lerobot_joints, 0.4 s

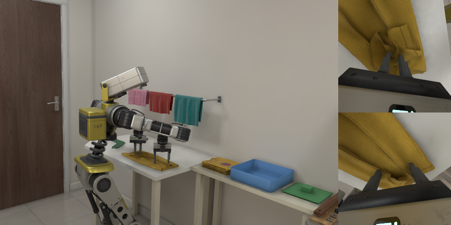R joints 74 33 -95 113 73 -83 21, 360 -88 27, 0 0 -100, 87 -49 0, 76. L joints 68 47 -90 128 68 -86 -43, 311 144 33, 0 0 -100, -82 57 0, 23. Torso joints 396. Base. Camera -672 -1644 649, 56 81 -16, 83 -56 4
{"right_j1.pos": 74.5, "right_j2.pos": 32.9, "right_j3.pos": -95.3, "right_j4.pos": 112.8, "right_j5.pos": 72.8, "right_j6.pos": -82.6, "right_j7.pos": 21.2, "right_grip.pos": 69, "left_j1.pos": 67.8, "left_j2.pos": 46.8, "left_j3.pos": -90.2, "left_j4.pos": 127.8, "left_j5.pos": 68.2, "left_j6.pos": -86.4, "left_j7.pos": -43.0, "left_grip.pos": 21, "t1.pos": 396.0, "forward.pos": 0.0, "left.pos": 0.0, "turn_left.pos": 0.0}

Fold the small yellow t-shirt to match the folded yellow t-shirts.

{"right_j1.pos": 73.9, "right_j2.pos": 32.4, "right_j3.pos": -95.5, "right_j4.pos": 112.5, "right_j5.pos": 72.0, "right_j6.pos": -82.4, "right_j7.pos": 22.9, "right_grip.pos": 69, "left_j1.pos": 67.3, "left_j2.pos": 46.7, "left_j3.pos": -90.7, "left_j4.pos": 127.4, "left_j5.pos": 67.3, "left_j6.pos": -85.7, "left_j7.pos": -44.1, "left_grip.pos": 16, "t1.pos": 396.0, "forward.pos": 0.0, "left.pos": 0.0, "turn_left.pos": 0.0}
